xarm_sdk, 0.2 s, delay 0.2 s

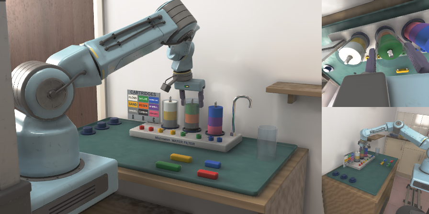R 744 11 136, 18 0 -98, 0 -100 0, 59. Base. Camera -558 -664 445, 84 50 -22, 51 -86 0
arm.set_servo_cartesian([744.0, 10.7, 136.1, 179.8, -10.5, 0.1])
arm.set_gripper_position(693)
base.move(0.0, 0.0, 0.0)

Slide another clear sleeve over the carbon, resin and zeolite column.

arm.set_servo_cartesian([744.0, 10.7, 134.1, 179.8, -10.5, 0.1])
arm.set_gripper_position(637)
